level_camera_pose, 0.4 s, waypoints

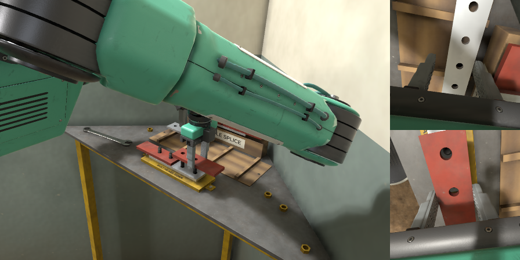R 29 475 754, 0 100 -1, 63 1 78, 50. L -4 480 1027, 0 100 0, 63 1 78, 56. Base. Camera 1403, 2 45 89, 100 -4 0
R507619439500600499563501578050 L499620507500600500563501578056 B500500500

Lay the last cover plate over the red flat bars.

R507619439500600499562501578040 L500622508499600500563500578056
